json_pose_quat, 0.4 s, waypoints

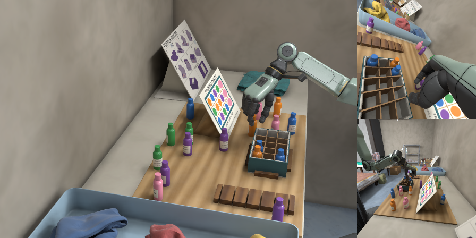R 481 -304 138, 6 1 -100, 98 18 6, 16, tips 20 32 148, 21 80 150, 8 53 89, -13 48 79. Base. Camera 1314 937 908, -35 -82 -46, -92 39 0
{"arm": {"position": [0.481, -0.304, 0.138], "rotation": [0.019, 0.639, 0.769, 0.023], "gripper": 0.016, "thumb": [0.020, 0.032, 0.148], "index": [0.021, 0.080, 0.150], "middle": [0.008, 0.053, 0.089], "ring": [-0.013, 0.048, 0.079]}, "base": [0.000, 0.000, 0.000]}

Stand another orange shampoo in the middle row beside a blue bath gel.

{"arm": {"position": [0.430, -0.406, 0.130], "rotation": [0.015, 0.581, 0.813, 0.021], "gripper": 0.015, "index": [0.020, 0.080, 0.150]}}
